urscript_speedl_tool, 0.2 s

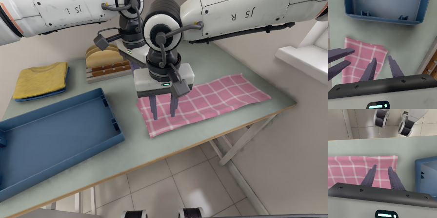R 0 340 266, 0 100 8, -98 2 -19, 44. L -69 332 374, 5 100 2, -71 2 70, 44. Base. Head -2 50. Camera 390, 0 77 64, 100 0 0

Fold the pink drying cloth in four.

speedl(in_tool([0.081, 0.149, -0.008, 0.06, 0.04, -0.56]), a=5) # right
rq_move(167) # right
speedl(in_tool([0.023, -0.011, 0.002, 0.01, -0.01, -0.66]), a=5) # left
rq_move(167) # left
set_base([0.000, 0.000, 0.00])
set_head([0.00, 0.00])
